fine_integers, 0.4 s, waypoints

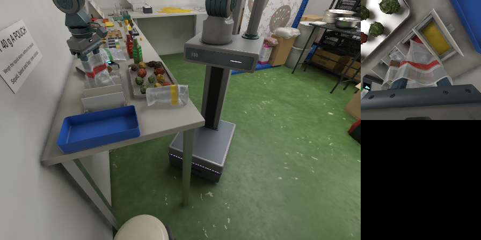R 517 -352 964, -8 -7 -99, 98 17 -9, 53. Base. Camera 938 211 1236, -68 -31 -66, -42 91 0
51734,-35231,96431,-20081,-23968,1659,5277,0,0,0

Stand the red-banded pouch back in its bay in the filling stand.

51796,-35282,96452,-20081,-23972,1658,1086,4,0,5
